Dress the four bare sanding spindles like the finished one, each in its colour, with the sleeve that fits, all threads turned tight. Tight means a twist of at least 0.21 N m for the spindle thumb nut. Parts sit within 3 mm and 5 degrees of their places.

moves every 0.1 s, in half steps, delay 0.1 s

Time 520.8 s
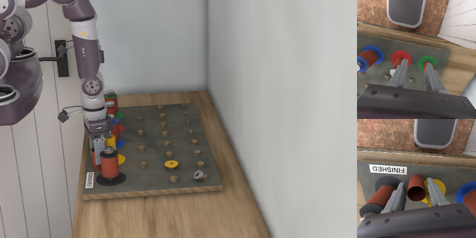C523 R436687618500600500465500594035e422562615 L421663700499600500490500600041e395540700

hold
R498496499
R498476499
R497448501
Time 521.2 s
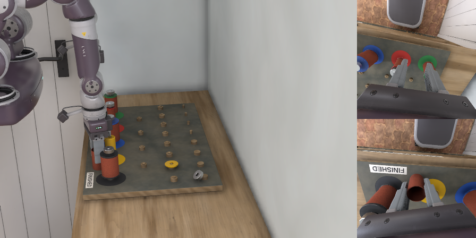C523 R435687618500600500465500594036e422562616 L421663700499600500490500600041e395540700

R501422503
R501404505
R507398516
R514406527
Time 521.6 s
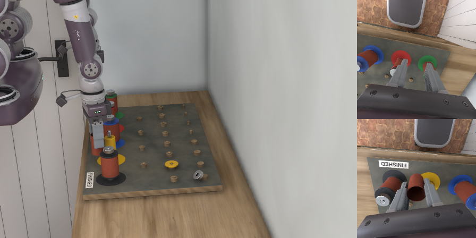C523 R436673619501600500465500594036e412550614 L421663700499600500490500600041e395540700

R527438541
R534472552
R529500545
R519512527
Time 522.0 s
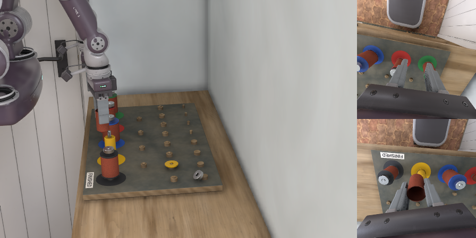C523 R441660627500600500465500594036e406543616 L421663700500600500490500600041e395540700

R507510511
hold
hold
hold
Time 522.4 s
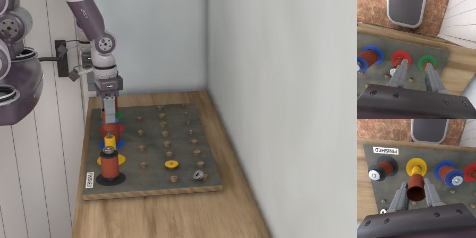C523 R443661630500600500465500594036e408545618 L421663700499600500490500600041e395540700

R498514499
R497528501
R497528501
R498520499
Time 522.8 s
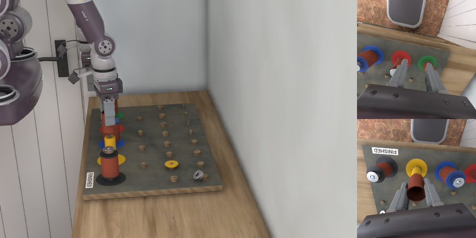C523 R443664630500600500465500594036e410547619 L421663700500600500490500600041e395540700

R498514499
R498512499
R497510501
R497514501
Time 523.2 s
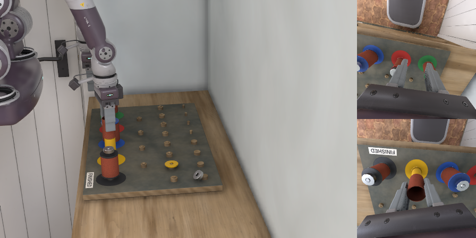C523 R443668630500600500465500594036e413549620 L421663700500600500490500600041e395540700

R497530501
R498548499
R498556499
R498552499
